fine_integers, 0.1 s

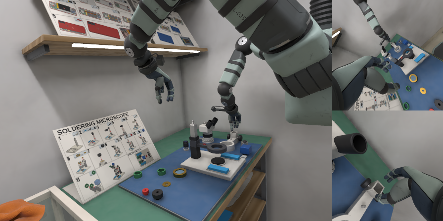R 437 -326 100, 0 0 -100, 1 -100 0, 46, tips 13 10 105, 20 69 106, 5 69 105, -8 34 55. L 471 193 344, 0 0 -100, -8 100 0, 42, tips 13 -12 104, 20 -67 105, 5 -67 105, -8 -34 55. Base. Camera 41 677 420, 65 -74 -18, -76 -65 -11
43748,-32582,9956,-31406,-111,-6,4576,1285,1029,10480,2013,6863,10566,542,6868,10512,-849,3391,5539,47084,19337,34435,1285,-31373,-31,4237,1274,-1191,10415,2024,-6717,10537,541,-6659,10544,-839,-3395,5506,0,0,0

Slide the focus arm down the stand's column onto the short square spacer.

43760,-32589,8708,-31405,-111,-7,4591,1297,998,10481,2017,6856,10569,539,6906,10512,-873,3394,5588,47077,19347,34441,1285,-31374,-39,4256,1254,-1233,10411,2026,-6703,10537,541,-6704,10543,-840,-3365,5435,7,-3,-1
